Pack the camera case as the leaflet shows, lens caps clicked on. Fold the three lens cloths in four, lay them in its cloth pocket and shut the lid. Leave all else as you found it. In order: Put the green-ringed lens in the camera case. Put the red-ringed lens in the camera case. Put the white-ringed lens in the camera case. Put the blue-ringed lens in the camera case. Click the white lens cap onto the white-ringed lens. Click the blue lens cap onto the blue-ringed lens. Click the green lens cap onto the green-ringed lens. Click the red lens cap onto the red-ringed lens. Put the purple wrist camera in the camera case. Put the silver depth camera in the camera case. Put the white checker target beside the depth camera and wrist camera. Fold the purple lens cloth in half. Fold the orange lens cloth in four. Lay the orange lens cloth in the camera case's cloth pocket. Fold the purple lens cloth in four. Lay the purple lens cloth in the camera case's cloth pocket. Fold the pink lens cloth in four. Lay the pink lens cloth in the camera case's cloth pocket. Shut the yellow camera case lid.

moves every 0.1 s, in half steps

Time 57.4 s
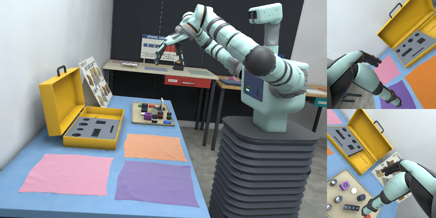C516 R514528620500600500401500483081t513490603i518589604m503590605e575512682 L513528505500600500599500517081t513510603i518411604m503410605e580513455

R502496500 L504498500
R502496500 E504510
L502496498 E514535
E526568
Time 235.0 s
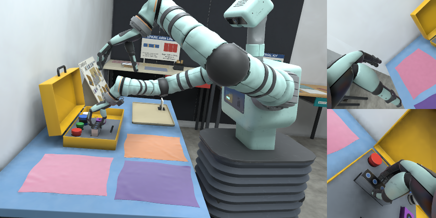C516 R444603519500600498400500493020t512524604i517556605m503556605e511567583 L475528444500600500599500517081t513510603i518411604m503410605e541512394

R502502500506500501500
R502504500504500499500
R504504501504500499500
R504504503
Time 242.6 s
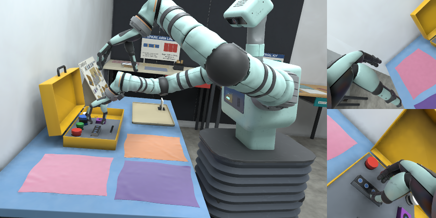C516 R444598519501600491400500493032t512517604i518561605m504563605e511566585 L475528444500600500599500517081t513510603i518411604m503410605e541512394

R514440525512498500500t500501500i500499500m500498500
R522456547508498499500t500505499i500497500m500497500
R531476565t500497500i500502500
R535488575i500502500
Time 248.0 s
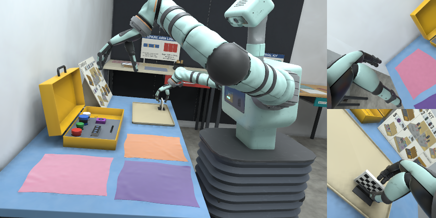C516 R514606666500600500401500490028t513519604i518559605m504559605e598561631 L475528444500600500599500517081t513510603i518411604m503410605e541512394

Rm500495500
Rt500504500i500496500m500495500
Rt500503500i500496500m500495500
Rt500503500i500496500m500495500
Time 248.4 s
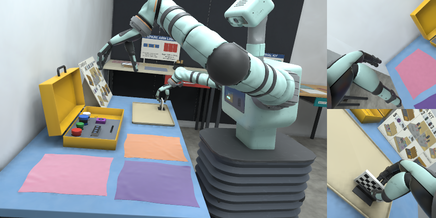C516 R514606666500600500401500489018t513523604i518554605m504552605e598561631 L475528444500600500599500517081t513510603i518411604m503410605e541512394

Rt500503500i500496500m500495500
Rt500503500i500496500m500495500
Rt500503500i500496500m500495500
Rt500503500i500496500m500495500
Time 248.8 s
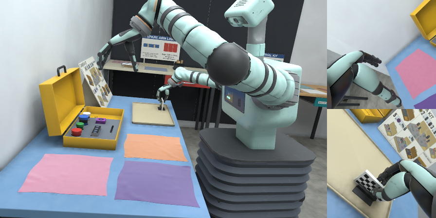C516 R514606666500600500401500489009t513526604i518549605m504546605e598561631 L475528444500600500599500517081t513510603i518411604m503410605e541512394

Rt499504500i500495500m500495500
Ri500495500
Rt500499500i500495500m500499499
Rt500504499i500497499m500497498
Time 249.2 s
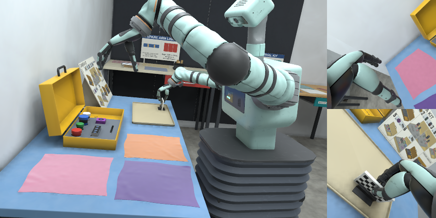C516 R514606666500600500401500489004t513527604i518544606m504544606e598561631 L475528444500600500599500517081t513510603i518411604m503410605e541512394

Rt501514495i499493496m500494497
Rt503524490i499488493m500492496
Rt503526488i499486492m501491495
Rt503524489i498486493
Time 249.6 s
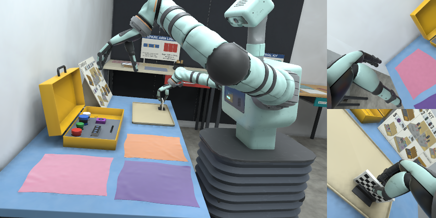C516 R514606666500600500401500489000t513530604i518543604m505543605e598561631 L475528444500600500599500517081t513510603i518411604m503410605e541512394

hold
Rm499490495
hold
hold
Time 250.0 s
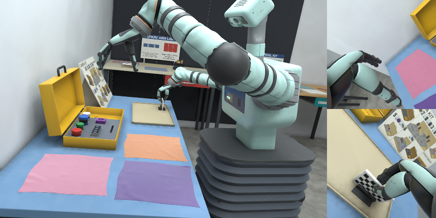C516 R514606666500600500401500489000t514530604i519543604m507543605e598561631 L475528444500600500599500517081t513510603i518411604m503410605e541512394

R502494498
R502490498
R502484498
R502482498
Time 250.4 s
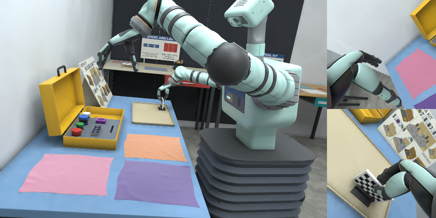C516 R514604666500600500401500489000t514530604i519543604m507543605e598560631 L475528444500600500599500517081t513510603i518411604m503410605e541512394

R502478498
R502474498
R502474498
R502474498
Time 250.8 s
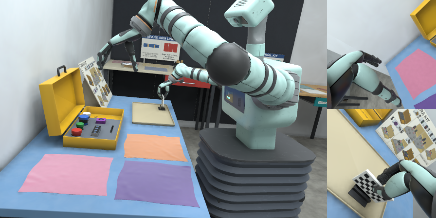C516 R514600666500600500401500490000t514530604i519543604m507543605e598558632 L475528444500600500599500517081t513510603i518411604m503410605e541512394

R502476498i497487493m497489493
R502480498
R502486498
R502488498t503524489i496488494m499490495
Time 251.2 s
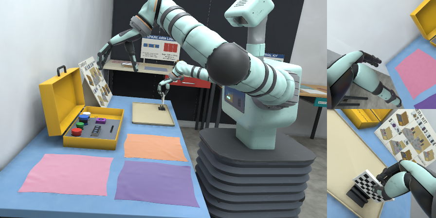C516 R514596666500600500401500490000t514530604i521543604m504543605e599556633 L475528444500600500599500517081t513510603i518411604m503410605e541512394

hold
hold
Rm503492496
hold
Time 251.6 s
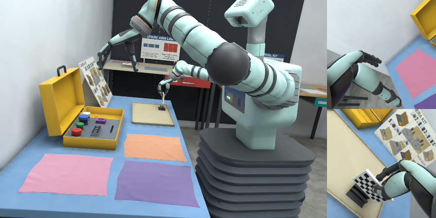C516 R514596666500600500401500489000t515530604i521543604m503543606e599555633 L475528444500600500599500517081t513510603i518411604m503410605e541512394

R502494498
R502484498m501490494
R500470498
R499460492
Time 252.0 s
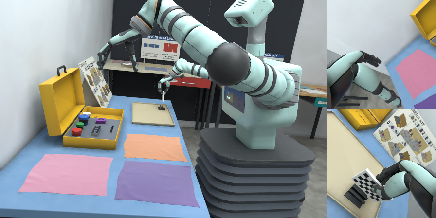C516 R514592665500600500401500490000t516530604i522543604m507542605e599554633 L475528444500600500599500517081t513510603i518411604m503410605e541512394

R496460479
R484472454
R476486431
R470494419
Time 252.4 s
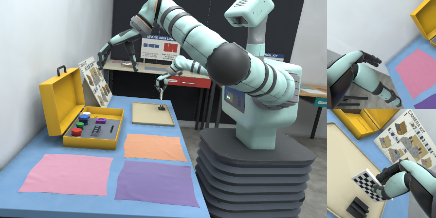C516 R509588654500600501401500490000t516530604i522543604m507542605e600550634 L475528444500600500599500517081t513510603i518411604m503410605e541512394

R468496417
R468496417e487496504
R470496417e481496505
R471496415500500502500e475494506
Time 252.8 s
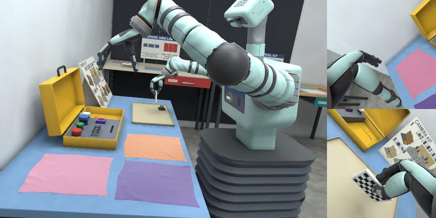C516 R501588636500600501401500490000t516530604i522542604m507542605e597548635 L475528444500600500599500517081t513510603i518411604m503410605e541513394

R468494417500502502500
R468494417
R469496415
R470496417
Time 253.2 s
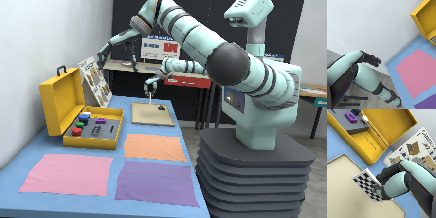C516 R493588617500600501400500491000t516530604i522542604m507542605e590545637 L475528444500600500599500517081t513510603i518411604m503410605e541513394

R470494417
R468494417
R468496417
R469496415
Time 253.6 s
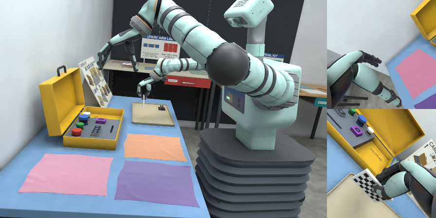C516 R486588599500600501400500491000t516530604i522542604m507542605e575537637 L475528444500600500599500517081t513510603i518411604m503410605e541512394

R470496417
R473494424e419430477
R475494435500502502500e430490481
R475494435e439562489 Le500502502
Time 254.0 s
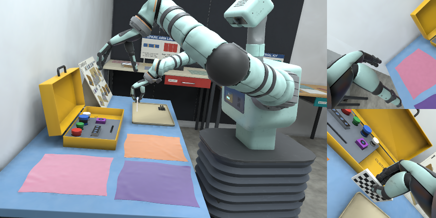C516 R479587583500600502400500492000t516530604i522542604m507542605e559527634 L475528444500600500599500517081t513510603i518411604m503410605e541512394

R471494424
R468496417500500500500
R467494415
R469494415
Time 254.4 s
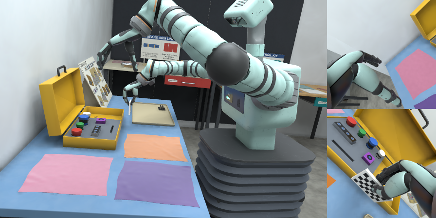C516 R471588565500600502400500492000t516530604i522542604m507542605e542546627 L474528444500600500599500517081t513510603i518411604m503410605e541512394

R471494413
R471494415
R468494417i495487494m497490494
R468494419500502502500t502525488
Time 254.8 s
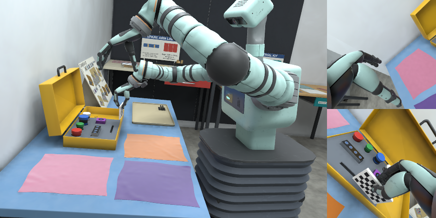C516 R464587546500600502400500492000t516530604i518544605m507542605e526555613 L475528444500600500599500517081t513510603i518411604m503410605e541512394

R470496419
R476506433
R487520457
R495528481
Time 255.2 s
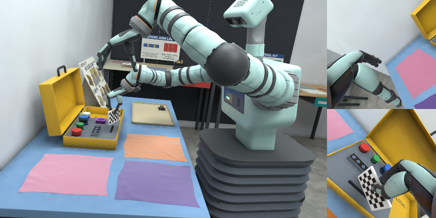C516 R459591533500600502400500493000t518531603i515544605m506540604e516559600 L474528444500600500599500517081t513510603i518411604m503410605e541512394

R501530496t499524489i501486493m498494496
R502522500
hold
Rt498523489
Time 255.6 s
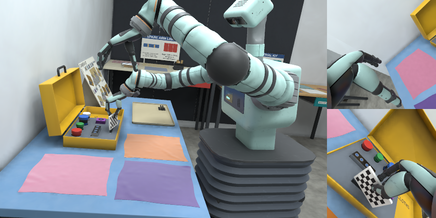C516 R458595533500600502400500493000t517531603i520544605m502540604e517562600 L475528444500600500599500517081t513510603i518411604m503410605e541512394

hold
hold
Rt497523489
hold
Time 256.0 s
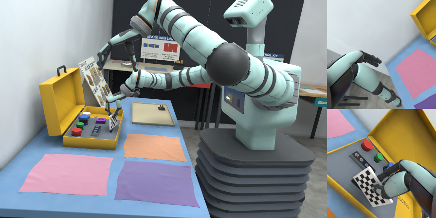C516 R458595533500600502400500493000t517531603i520544605m502541604e517562600 L475528444500600500599500517081t513510603i518411604m503410605e541512394

R504498503
hold
hold
Rt496523489i496485492m503491495
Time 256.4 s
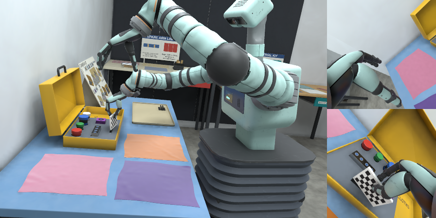C516 R458595534500600502400500493000t516531603i520544605m502541604e517562600 L475528444500600500599500517081t513510603i518411604m503410605e541512394

hold
R502496500t496522490i496487493
R502496500500498502500t496520491i497488494m503491495
R502496500499494504500t496519492i496490495m503492495
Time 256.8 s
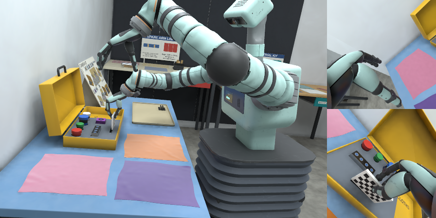C516 R458595534499600501400499492000t514529604i522542604m502542605e518562600 L475528444500600500599500517081t513510603i518411604m503410605e541512394

R502498500499490506500
R502498500501488508500t497519492i495492496m502492495
R502500502501488508500t498518493m499493497
R502500502499488508500t499517493i499492497m499494497
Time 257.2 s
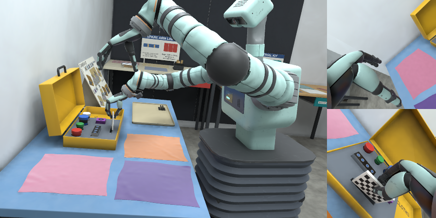C516 R458595534493600501402493483001t511530604i517543604m504544606e520563602 L475528444500600500599500517081t513510603i518411604m503410605e541512394

R502498502499488508500i500493497m499493497
R502498500501488508500t500516494m500492496
R500498500499490506500
R500498500499494504500t501516494m501491495
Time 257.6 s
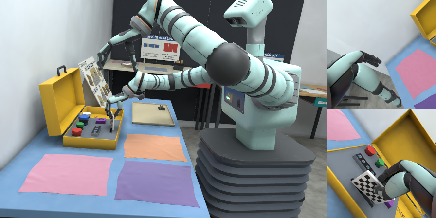C516 R458596534488599500404488475001t511530604i518544605m503544606e522564605 L475528444500600500599500517081t513510603i518411604m503410605e541512394

R502498500
hold
hold
R502498500500502502500
R502498500500506502500
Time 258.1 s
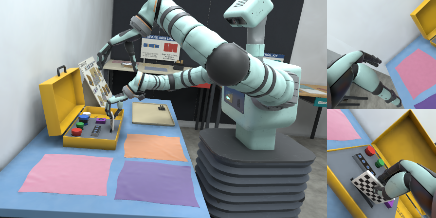C516 R458596534487599500404487475001t511530604i518543604m504544606e522564605 L475528444500600500599500517081t513510603i518411604m503410605e541512394

R502496498500510500500
R503496496500512500500
R503498496498514500500
R504498499498514500500
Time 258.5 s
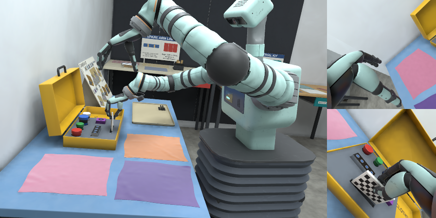C516 R458596534487599500402487482001t511530604i518543604m504544606e521565603 L475528444500600500599500517081t513510603i518411604m503410605e541512394

R504496499500514500500
R502496498500514500500
R502498498500512500500
R502498498500508500500t502516494
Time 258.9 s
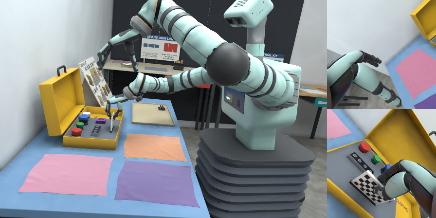C516 R458596533487599501401487494001t511530604i518543604m504544606e520567601 L475528444500600500599500517081t513510603i518411604m503410605e541512394

R502496498500504500500
hold
hold
hold
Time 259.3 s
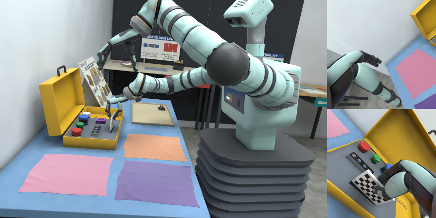C516 R458596533487599502401487496001t512530604i518544605m504543605e520567600 L475528444500600500599500517081t513510603i518411604m503410605e541512394

hold
R502498500500498500500
R502498500500496498500
R502498500500496498500
R502498500
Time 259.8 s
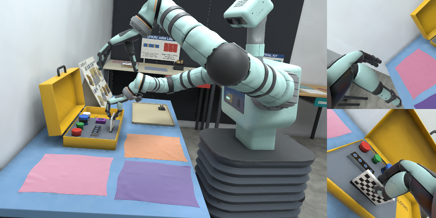C516 R458597533488599501401488493001t512530604i518544605m504543605e520567600 L475528444500600500599500517081t513510603i518411604m503410605e541512394

R502500500500498500500
R502502500
R502502500
R502500498
